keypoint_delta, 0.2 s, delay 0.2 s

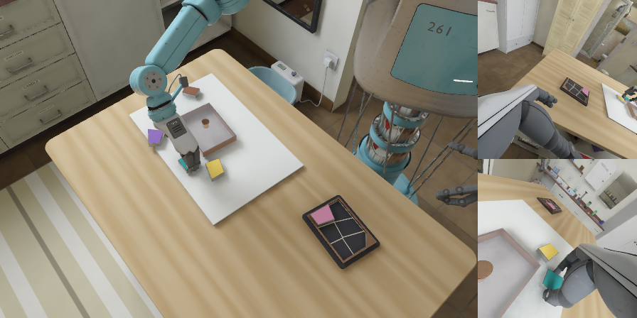R -128 812 555, 0 100 0, 58 0 -81, 21, tips 15 21 124, 15 70 126, 6 44 73. L 453 728 469, -73 49 48, 33 -36 87, 96, tips 15 12 123, 21 -106 124, 4 -106 125. Base. Camera 1667, 0 82 57, 100 0 0

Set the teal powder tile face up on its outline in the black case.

R513477492510500488491500513t500507499i500494499m500500496
